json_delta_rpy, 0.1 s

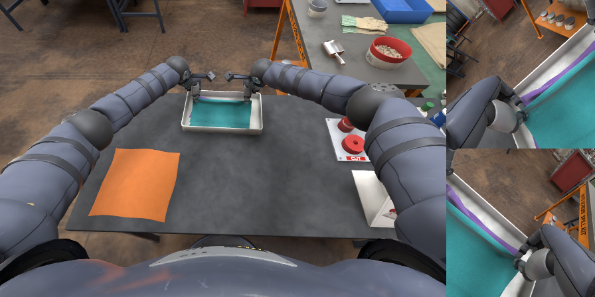R 692 -97 906, -12 1 -99, 99 6 -11, 0, tips 15 40 123, 17 54 124, 7 45 63, -10 43 56, -22 42 51. L 703 108 905, -11 1 -99, -98 18 11, 0, tips 15 -39 123, 17 -54 124, 7 -45 63, -10 -43 56, -22 -42 51. Base. Head 0 60. Camera 117 0 1505, 50 0 -87, 0 -100 0

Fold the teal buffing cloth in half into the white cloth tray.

{"right": {"position": {"x": 3.6, "y": 0.0, "z": -2.0}, "rotation": {"roll": 0.0, "pitch": 0.3, "yaw": 0.0}}, "left": {"position": {"x": 3.3, "y": 0.1, "z": -1.8}, "rotation": {"roll": 0.1, "pitch": 0.2, "yaw": 0.0}}}
